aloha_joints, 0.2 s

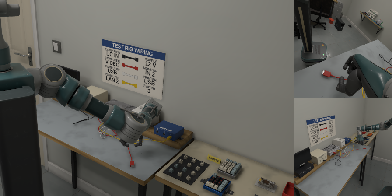R joints -47 43 56 78 92 -97 -99, 104 -559 73, -17 4 -98, 59 81 -7, 14, tips 18 26 107, 17 67 108, 6 44 74, -10 40 66, -21 39 59. Torso joints 814. Base. Camera -1003 174 903, 74 -54 -39, -57 -82 5
[-0.828, 0.748, 0.976, 1.355, 1.597, -1.695, -1.725, 0.15, 0.018, 0.026, 0.107, 0.017, 0.067, 0.108, 0.006, 0.044, 0.074, -0.010, 0.040, 0.066, -0.021, 0.039, 0.059, 0.814, 0.000, 0.000, 0.000]

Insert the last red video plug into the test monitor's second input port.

[-0.799, 0.780, 0.908, 1.261, 1.615, -1.736, -1.894, 0.15, 0.018, 0.026, 0.107, 0.017, 0.067, 0.108, 0.007, 0.044, 0.074, -0.010, 0.040, 0.066, -0.021, 0.039, 0.060, 0.814, 0.000, 0.000, 0.000]
